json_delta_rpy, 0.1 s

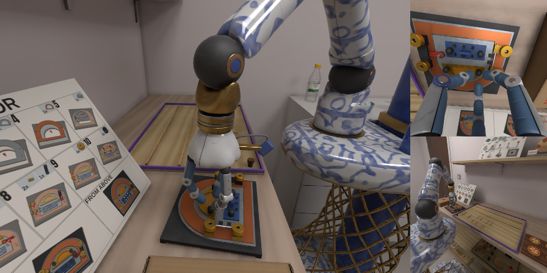R 455 341 63, 2 0 -100, 49 87 1, 19, tips 0 -18 146, 15 9 146, -16 9 147. Base. Camera 451 669 348, 5 -90 -42, -100 -6 1

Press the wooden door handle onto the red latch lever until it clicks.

{"arm": {"position": {"x": -8.4, "y": -15.2, "z": 0.1}, "rotation": {"roll": 0.0, "pitch": 0.0, "yaw": 0.6}, "grip": 0.20, "thumb": {"thumb_x": 0.0, "thumb_y": -1.1, "thumb_z": 0.5}, "index": {"index_x": 1.2, "index_y": 0.6, "index_z": 0.5}}}
